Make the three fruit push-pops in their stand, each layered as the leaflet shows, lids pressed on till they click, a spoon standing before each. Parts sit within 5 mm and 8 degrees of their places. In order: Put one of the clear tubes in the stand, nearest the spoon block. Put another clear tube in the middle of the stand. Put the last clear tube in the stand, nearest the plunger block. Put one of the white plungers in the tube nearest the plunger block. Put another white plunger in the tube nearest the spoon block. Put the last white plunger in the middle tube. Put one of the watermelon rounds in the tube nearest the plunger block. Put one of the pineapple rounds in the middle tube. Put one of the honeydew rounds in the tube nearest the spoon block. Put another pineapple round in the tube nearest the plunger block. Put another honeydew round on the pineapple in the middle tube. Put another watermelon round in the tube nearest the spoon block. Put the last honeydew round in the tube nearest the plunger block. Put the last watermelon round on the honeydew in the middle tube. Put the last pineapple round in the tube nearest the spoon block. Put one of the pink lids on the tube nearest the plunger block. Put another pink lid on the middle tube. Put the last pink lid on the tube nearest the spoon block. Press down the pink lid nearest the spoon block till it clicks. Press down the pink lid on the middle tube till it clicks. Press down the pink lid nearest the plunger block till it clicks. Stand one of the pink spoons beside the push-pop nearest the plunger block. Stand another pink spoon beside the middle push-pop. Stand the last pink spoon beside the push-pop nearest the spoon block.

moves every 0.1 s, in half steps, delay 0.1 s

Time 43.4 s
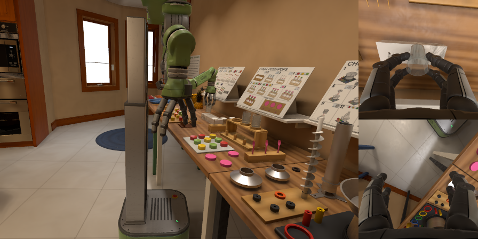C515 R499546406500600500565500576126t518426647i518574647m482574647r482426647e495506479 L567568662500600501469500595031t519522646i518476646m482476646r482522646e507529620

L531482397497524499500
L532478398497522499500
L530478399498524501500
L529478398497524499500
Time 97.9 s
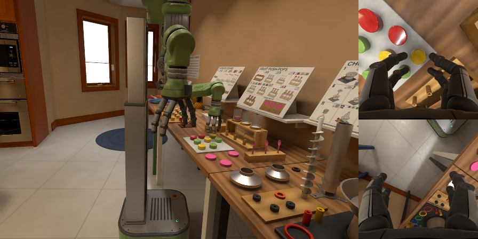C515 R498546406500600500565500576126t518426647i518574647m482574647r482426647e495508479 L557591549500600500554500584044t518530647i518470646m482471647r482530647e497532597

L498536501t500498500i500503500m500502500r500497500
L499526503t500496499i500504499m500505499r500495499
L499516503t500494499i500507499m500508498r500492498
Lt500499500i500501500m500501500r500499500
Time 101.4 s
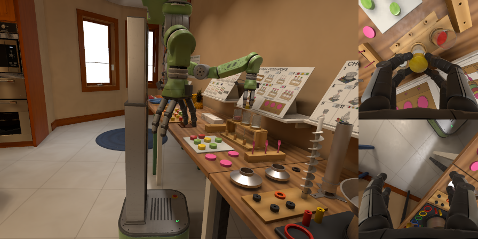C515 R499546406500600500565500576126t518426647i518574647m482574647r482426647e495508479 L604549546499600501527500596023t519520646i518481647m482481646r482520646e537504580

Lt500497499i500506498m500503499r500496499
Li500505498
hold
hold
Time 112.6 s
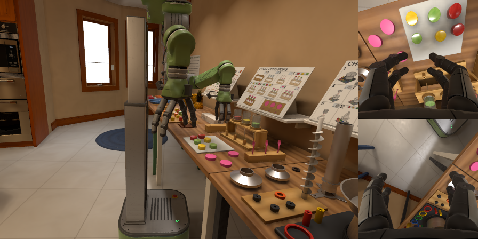C515 R498546406500600500565500576126t518426647i518574647m482574647r482426647e495508479 L556565509501600500492500600043t519530646i518470646m482470646r482530646e512521570

L421562477498488501500
L430564481500488500500
L443562485500490500500
L463550491498494501500
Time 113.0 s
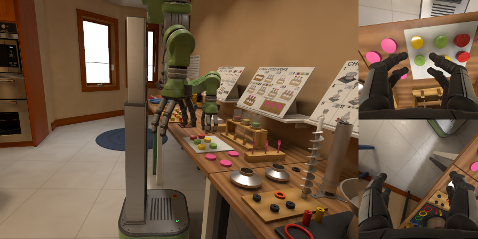C515 R498546406500600500565500576126t518426647i518574647m482574647r482426647e495508479 L540579504501600501482499598043t519530646i518470646m482470646r482530646e504527571

L483536496498496501500
L493522500
L496512500497498499500
L498504501
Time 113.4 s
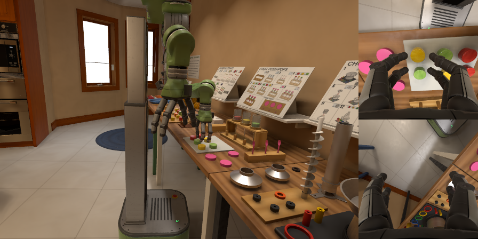C515 R498546406500600500565500576126t518426647i518574647m482574647r482426647e495508479 L534587502500600501479499598043t519530646i518470646m482470646r482530646e501528572

hold
hold
L499516503e502516496
L501532502
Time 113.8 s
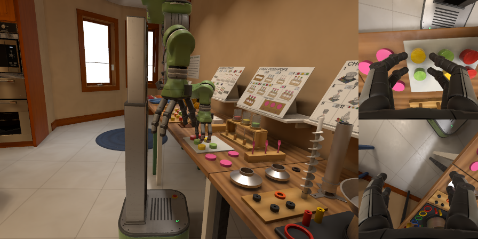C515 R498546406500600500565500576126t518426647i518574647m482574647r482426647e495508479 L534588502500600500478500598043t519530646i518470646m482470646r482530646e501529572

L499538503
L501532502t500498500i500502500m500502500r500498500
L499528503i500504500m500503500r500496500
L498516501t500496499i500507499m500506499r500493499
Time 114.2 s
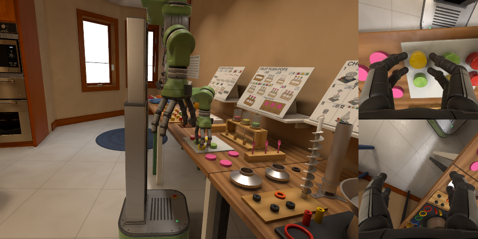C515 R498546406500600500565500576126t518426647i518574647m482574647r482426647e495508479 L535596503500600500478500598043t519529646i518470646m482470646r482529646e501531572

Lt500499500i500500501m500500501r500499500
Li500499501m500500501
Lr500503501
Lt500498501i500503500m500503500r500498501
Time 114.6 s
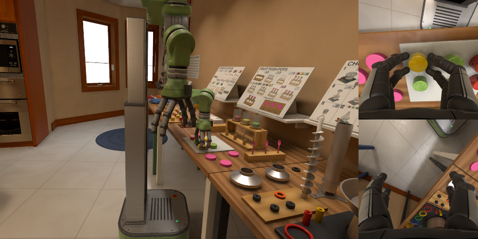C515 R498546406500600500565500576126t518426647i518574647m482574647r482426647e495508479 L534598502500600500478500598038t519527646i518473647m482472647r482527646e501531572

Lt500492500i500506500m500508500r500492500
Lt500490500m500505500r500495500
Lt500495500i500505500m500505500r500494500
Lt499500500i500506500m500506500r500495500
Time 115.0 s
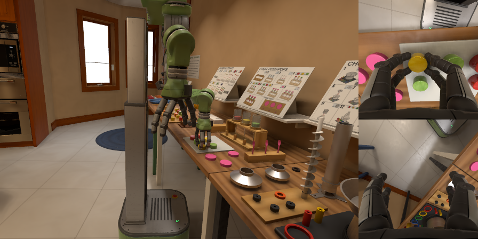C515 R498546406500600500565500576126t518426647i518574647m482574647r482426647e495508479 L534598502500600500478500598026t519519647i518478647m482478647r482521647e501531572

Lt500497498i500506498m500506498r500495498
Lt500496498r500496498
Lm500504498
Lt500496499m500503499
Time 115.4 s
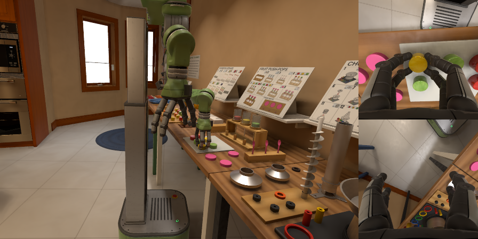C515 R498546406500600500565500576126t518426647i518574647m482574647r482426647e495508479 L534598502500600500478500598024t519520646i518480647m482480646r482520646e501531572

hold
Li500504499
L501496502
L502476503
L507450510
L521432525
